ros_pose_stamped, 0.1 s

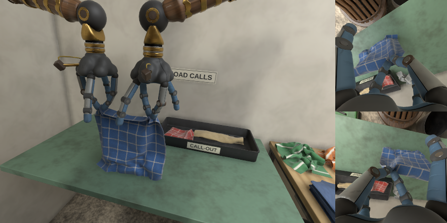R 449 -21 274, 0 0 -100, 55 83 0, 0, tips 0 -9 180, 115 0 177, 1 10 181, -116 0 177. L 447 176 274, -1 0 -100, -31 95 0, 0, tips 0 9 179, 116 0 177, 0 -11 179, -116 0 177. Base. Camera -42 -196 485, 90 22 -36, 26 -96 6
right_pose: {position: {x: 0.4486, y: -0.0208, z: 0.2744}, orientation: {x: -0.289, y: -0.957, z: 0.002, w: 0.002}}
right_gripper: {position: 0.0000}
right_thumb: {thumb_x: 0.0000, thumb_y: -0.0092, thumb_z: 0.1800}
right_index: {index_x: 0.1155, index_y: 0.0000, index_z: 0.1770}
right_middle: {middle_x: 0.0011, middle_y: 0.0099, middle_z: 0.1805}
right_ring: {ring_x: -0.1161, ring_y: 0.0000, ring_z: 0.1772}
left_pose: {position: {x: 0.4470, y: 0.1756, z: 0.2740}, orientation: {x: 0.157, y: -0.988, z: 0.000, w: 0.003}}
left_gripper: {position: 0.0001}
left_thumb: {thumb_x: 0.0000, thumb_y: 0.0085, thumb_z: 0.1792}
left_index: {index_x: 0.1160, index_y: -0.0001, index_z: 0.1771}
left_middle: {middle_x: -0.0002, middle_y: -0.0112, middle_z: 0.1793}
left_ring: {ring_x: -0.1155, ring_y: 0.0001, ring_z: 0.1770}
base: {forward: 0.0000, left: 0.0000, turn_left: 0.000}

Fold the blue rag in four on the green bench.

right_pose: {position: {x: 0.4669, y: -0.0206, z: 0.2548}, orientation: {x: -0.289, y: -0.957, z: 0.001, w: 0.000}}
right_gripper: {position: 0.0002}
right_thumb: {thumb_x: 0.0000, thumb_y: 0.0036, thumb_z: 0.1728}
right_index: {index_x: 0.1151, index_y: 0.0000, index_z: 0.1771}
right_middle: {middle_x: 0.0003, middle_y: -0.0091, middle_z: 0.1694}
right_ring: {ring_x: -0.1157, ring_y: 0.0000, ring_z: 0.1773}
left_pose: {position: {x: 0.4653, y: 0.1758, z: 0.2543}, orientation: {x: 0.157, y: -0.988, z: 0.000, w: 0.001}}
left_gripper: {position: 0.0000}
left_thumb: {thumb_x: 0.0000, thumb_y: -0.0033, thumb_z: 0.1723}
left_index: {index_x: 0.1162, index_y: -0.0001, index_z: 0.1772}
left_middle: {middle_x: 0.0002, middle_y: 0.0057, middle_z: 0.1693}
left_ring: {ring_x: -0.1152, ring_y: 0.0001, ring_z: 0.1771}
base: {forward: 0.0000, left: 0.0001, turn_left: 0.000}
